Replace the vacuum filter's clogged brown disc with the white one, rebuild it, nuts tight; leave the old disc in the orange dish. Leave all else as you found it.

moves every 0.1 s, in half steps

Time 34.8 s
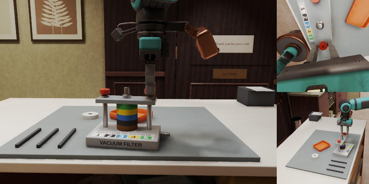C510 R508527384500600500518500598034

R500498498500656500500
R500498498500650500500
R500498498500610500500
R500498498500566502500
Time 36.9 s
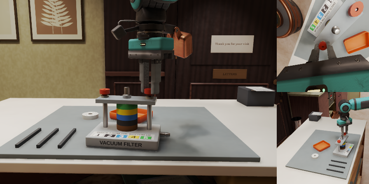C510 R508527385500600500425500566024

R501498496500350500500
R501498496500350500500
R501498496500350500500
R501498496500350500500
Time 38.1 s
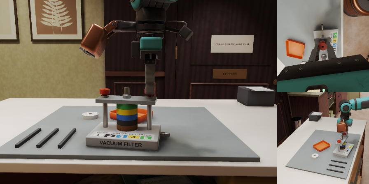C510 R507527384500600501508501400024

R503494496498438500500
hold
hold
R501494496500498500500
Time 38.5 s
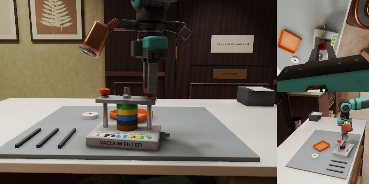C510 R507527384500600500526500403024

hold
hold
hold
R500486498
R502474498500504500500
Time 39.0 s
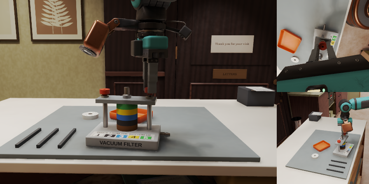C510 R508527384500600500526500404024

R510466500500510500500
R520466502500518500500
R539478508500530500500
R557492512500540500500
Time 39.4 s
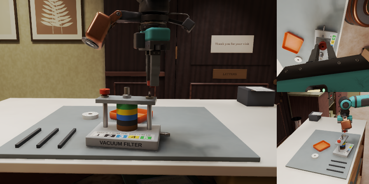C510 R510522385500600500519500402024

R570506515500546500500
R576516516500550498500
R576526516500552498500
R576532518500552498500
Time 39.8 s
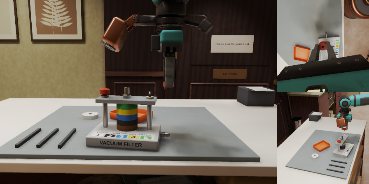C510 R521524387500600500494500400024

R572538517502552500500
R570542517502552500500
R567546514502552500500
R565550513500552498500
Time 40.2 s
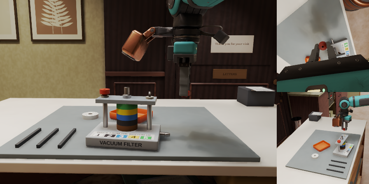C510 R532530390499600500466500406024

R561556513500552498500
R557560512500552498500
R551564511500552500500
R543566509500552500500
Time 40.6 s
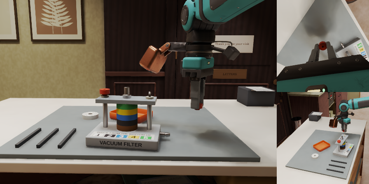C510 R541540393500600500441500419024

R534570505500550500500
R526568503502546498500
R516558501502538498500
R508546500502528498500
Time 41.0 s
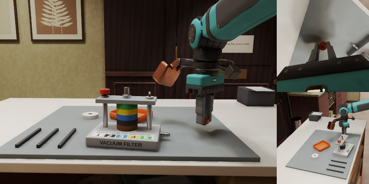C510 R545550394500600500423500436024

R504536499500516500500
R500528498500508500500
R500518498
hold
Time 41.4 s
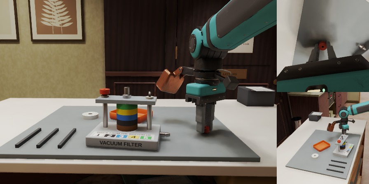C510 R546556394500600500418500442024

hold
hold
R498498498500500500510
R498498498500500500503
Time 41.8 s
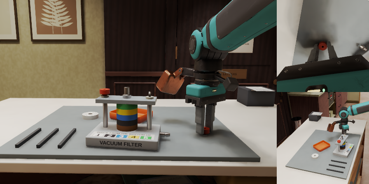C510 R546556394500600500418500442033

R498498498500500500510
R500498498
hold
hold
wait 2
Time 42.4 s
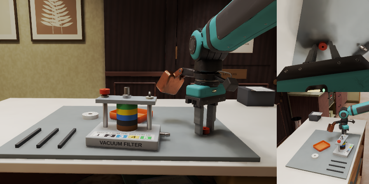C510 R546556394500600500418500442038

R498480498
R496458497500504500500
R489424496500516500500
R475400495500528500500
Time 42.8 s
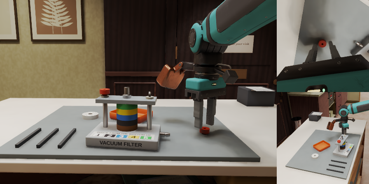C510 R545550394500600500416500445038

R450386494500540500500
R426384493500546500500
R402394490500550500500
R388406489500550500500
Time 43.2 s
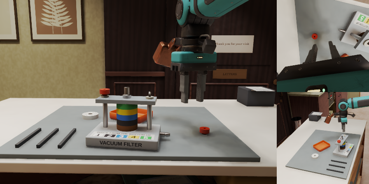C510 R534533393500600500406500467038

R374422486500550500500
R366434486500550500500
R360446487500550500500
R358454487500550500500
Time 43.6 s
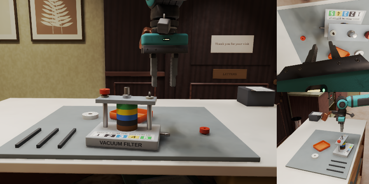C510 R514523392501600500400501493038

R356464486500550500500
R356472486500550502500
R358482487500550502500
R366490486500546502500
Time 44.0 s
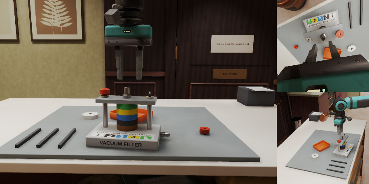C510 R492519390501600500402501520038

R390502489500538500500
R418512491500528500500
R452510494502518500500
hold
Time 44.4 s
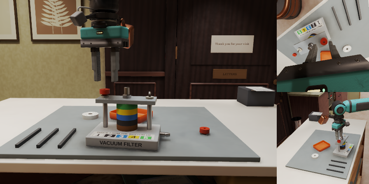C510 R479521389501600500406501535038

hold
hold
hold
R502502498500506502500
R502504498500514502500
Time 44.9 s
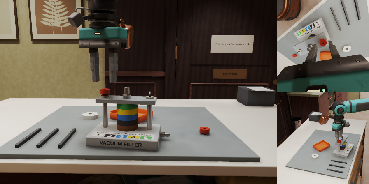C510 R479521389500600500407500537038

R502510498500524500500
R500514498500532500500
R500522500500536500500
R500526500500534500500
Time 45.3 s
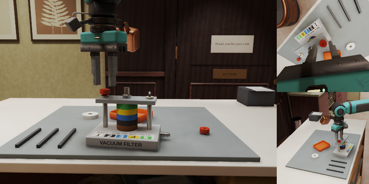C510 R479524389500600500414500551038

R502528500500524500500
R502528498500514500500
hold
R500510498
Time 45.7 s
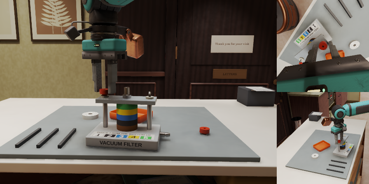C510 R479528389500600500419500558038

R500502498
R500500498500500500462
hold
hold
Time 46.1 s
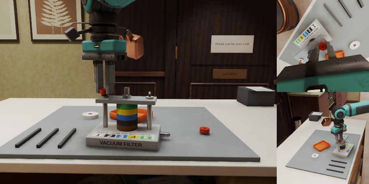C510 R479528389500600500419500558024

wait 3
R502498498500456500500
R502498498500412500500
R502498498500372500500
R501498496500354500500
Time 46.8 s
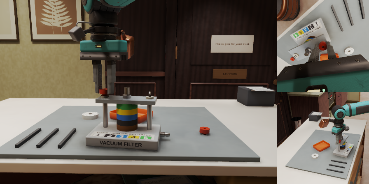C510 R479528389500600500404500528024

R501498496500348500500
R501498496500346500500
R503498496500346500500
R503498496500346500500
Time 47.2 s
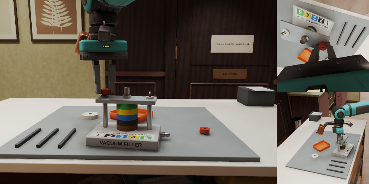C510 R479528389500600500413500451024

R502498498500348500500
R502498498500348500500
R502498498500348498500
R502498498500346498500
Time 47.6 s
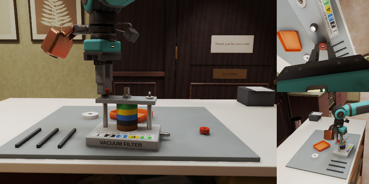C510 R479528389500600501476500403024

R502498498500346498500
R502498498500348498500
R502498498500348498500
R502498498500348498500
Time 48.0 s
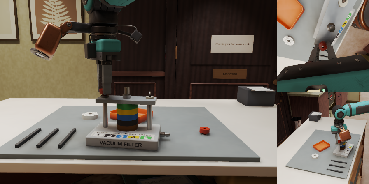C510 R479528389499600500554501416024

R502498498500348498500
R502498498500348498500
R502498498500348498500
R502498498500354498500
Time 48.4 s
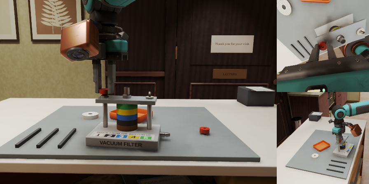C510 R479528389499600500596501471024

R502498498500392498500
hold
R502498498500474500500
hold
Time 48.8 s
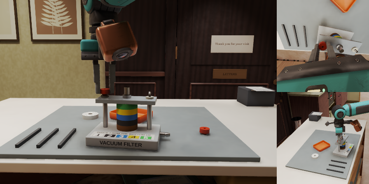C510 R479528389500600500597500526024

hold
hold
R502498498500500500510
hold
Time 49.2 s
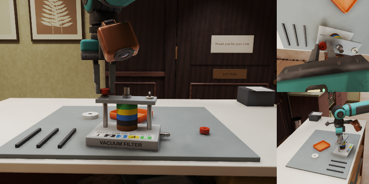C510 R479528389499600500596501528025

hold
hold
R500498498500508500500
R500498498500546500500
R500498498500592500500
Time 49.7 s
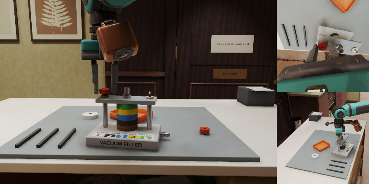C510 R479528389500600500597500523034

R500496498500630500500
R500496498500648500500
R500496498500654500500
R500498498500656500500
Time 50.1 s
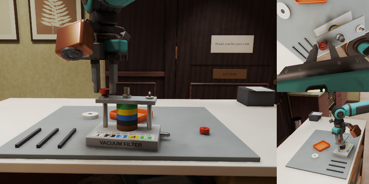C510 R479528389500600500589500454034

R500498498500656500500
R502498498502656500500
R502498498502656500500
R502498498502656500500
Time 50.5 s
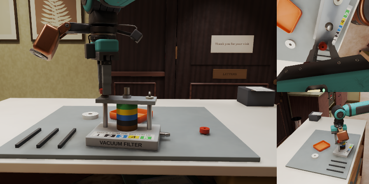C510 R479528389500600500526500403034

R500498498502656500500
R500498498502656500500
R500496498502656500500
R500496498502656500500
